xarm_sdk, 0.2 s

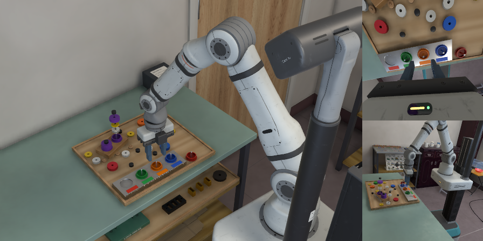R 509 157 96, 0 1 -100, -4 -100 0, 44. Base. Camera -476 750 1161, 64 -45 -63, -57 -82 0
arm.set_servo_cartesian([509.0, 157.0, 95.9, -179.7, 0.1, -2.1])
arm.set_gripper_position(337)
base.move(0.0, 0.0, 0.0)

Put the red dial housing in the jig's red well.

arm.set_servo_cartesian([506.3, 102.8, 97.5, -179.9, -0.1, 0.5])
